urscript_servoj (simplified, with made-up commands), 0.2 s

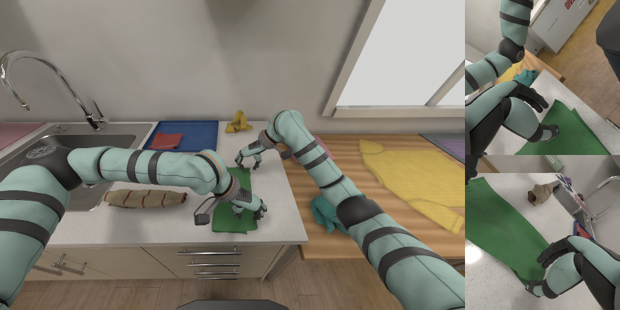R joints 60 25 -23 84 108 -112 -1, 532 -57 951, -1 -1 -100, 8 100 -1, 33, tips 12 17 104, 18 62 105, 4 62 105. L joints 84 43 -73 122 95 -60 21, 352 -41 952, 5 -1 -100, 4 100 -1, 31, tips 13 -18 104, 18 -61 105, 4 -63 105. Torso joints 234. Base. Head 0 35. Camera 154 0 1364, 73 0 -68, 0 -100 0
right: servoj([1.0440, 0.4361, -0.3931, 1.4722, 1.8889, -1.9605, -0.0239])
right: rq_move(152)
right: set_thumb([0.012, 0.017, 0.104])
right: set_index([0.018, 0.062, 0.105])
right: set_middle([0.004, 0.062, 0.105])
left: servoj([1.4709, 0.7576, -1.2669, 2.1277, 1.6513, -1.0541, 0.3586])
left: rq_move(156)
left: set_thumb([0.013, -0.018, 0.104])
left: set_index([0.018, -0.061, 0.105])
left: set_middle([0.004, -0.063, 0.105])
set_torso([0.234])
set_base([0.000, 0.000, 0.0000])
set_head([0.0000, 0.6109])

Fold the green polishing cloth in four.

right: servoj([1.0500, 0.4267, -0.3821, 1.4368, 1.8807, -1.9510, -0.0607])
right: set_thumb([0.013, 0.017, 0.104])
right: set_middle([0.004, 0.061, 0.105])
left: servoj([1.4877, 0.7182, -1.2775, 2.1053, 1.6332, -1.0648, 0.3864])
left: set_thumb([0.013, -0.017, 0.104])
left: set_index([0.018, -0.062, 0.105])
left: set_middle([0.004, -0.062, 0.105])
set_base([0.000, 0.000, -0.0001])
